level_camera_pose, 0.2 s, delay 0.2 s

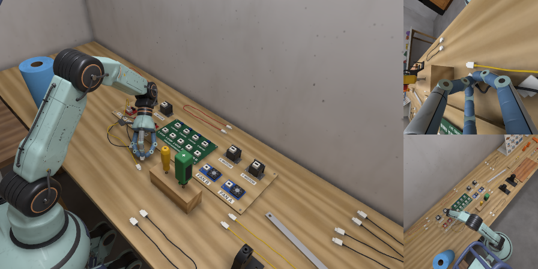R -198 786 713, 0 62 -79, 1 79 62, 5, tips 0 -1 144, 14 4 145, -14 4 146. Base. Camera 1679, 3 69 73, 100 -4 0
R450696428500562421501579562005t500500500i500500500m500500500 B500500500

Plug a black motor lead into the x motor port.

R451689434507576436514563576001t500511493i479491488m522492487
